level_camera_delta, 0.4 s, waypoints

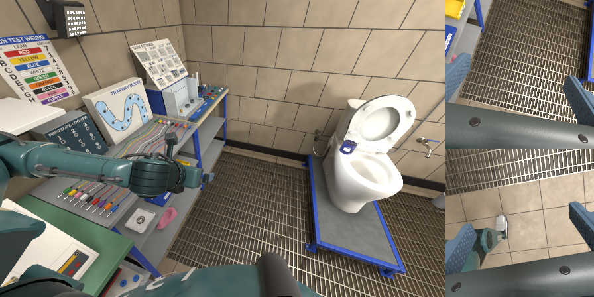R 401 572 -15, 8 94 32, 96 1 -28, 110. L -92 378 335, 19 71 68, 96 0 -26, 110. Base. Head 15 40. Camera 1437, 0 64 77, 100 0 0

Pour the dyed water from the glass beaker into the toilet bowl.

R500500500500500500500 L501500501 B623521356 E500500
